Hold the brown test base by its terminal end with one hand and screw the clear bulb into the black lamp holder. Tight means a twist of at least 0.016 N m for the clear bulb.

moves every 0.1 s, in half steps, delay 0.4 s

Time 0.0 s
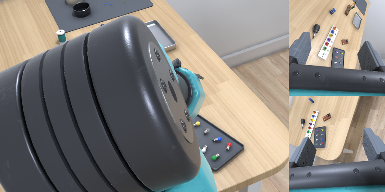C542 R588634471429554544564526572094 L470643400462544581566452557094

hold
R492502499501496498500 L502504507497502501500
R482508496501490496500 L504508520492508504500
R468514494503482497500 L508514534487514506500
R454520491504476495495 L510522546483518507497
R444528490504472493500 L513530557480520508500
R440534491504468493494 L515534562478524510497
R438538490504468493500 L517538564479528508500
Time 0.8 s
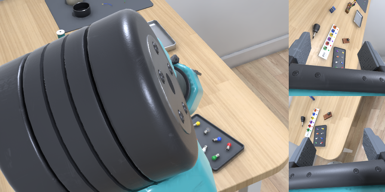C542 R585635470427555541561524576094 L471644403464546581570455556094

R437542488504466493494 L514542566481528506496
R439544488503466492500 L514546566483530507500
R441548489503468492494 L516548566483532507496
R439550486504466495500 L518552567485532506500
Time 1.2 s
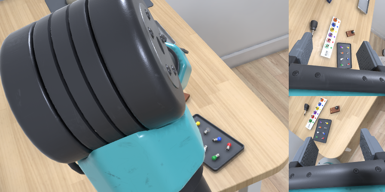C542 R573642468423558526543519588084 L474651416474557578581469550088

R441552487503466497493 L517552564488532504496
R439556488502466494500 L518556567490534505500
R441554487504468495493 L517554563494534504496
R443558488503466497500 L517556563494534504500
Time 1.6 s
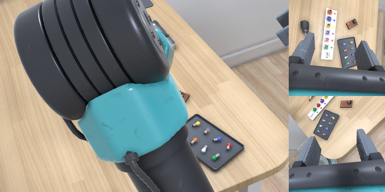C542 R559652466422562508521514597072 L477661430489566574592479533080

R443560488503466499494 L517556563497534503497
R446560486503466499500 L518554561501534503500
R446560486504466499495 L517552556504536501500
R447562487504466499500 L516550554508536501500
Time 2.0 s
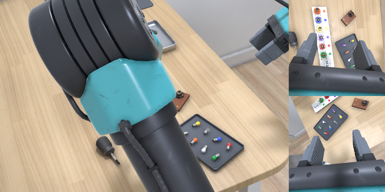C542 R546664463424565489495511599058 L481674445505571570598484509072

R452564486504466501500 L517552550510534501497
R454562485504466501500 L516550547512532502500
R460560487504468501500 L518544542515532501500
R460556487505468504500 L515540537516530501500
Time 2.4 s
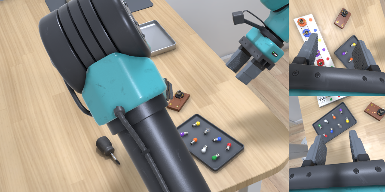C542 R534678460430566471469509595047 L485686458522571567597486482069

R466556487505466504497 L517538533519530500500
R473550487503468503500 L514534528519528500500
R481540487503474505500 L513526519519522500500
R489530490503478505500 L510518514515518501500
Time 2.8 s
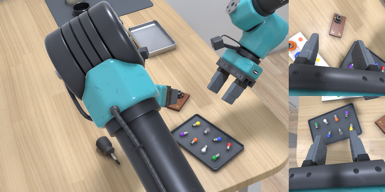C542 R524691457439566456446506584047 L489697468538565566590490458066

R494520492503484503500 L508512509511514499500
R497510497501492503500 L505506504508508501500
hold
L500500500
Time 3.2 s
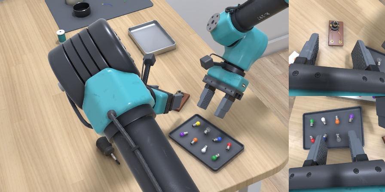C542 R518702454448566445428501570044 L492704473551556566580497440066

hold
R500500500500500500484 L500500500501500498497
R499506496 L503504503
R495512490501498498481 L510512508
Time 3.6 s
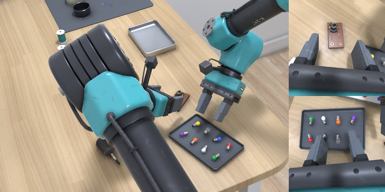C542 R518703454450565443424500565044 L493705474554553565577501436066

R491520489 L515520511497500501494
R492528487500498500500 L516526514497500501491
R495528490 L516528514500500500500
R496524492 L511524510
R497518495 L507518504
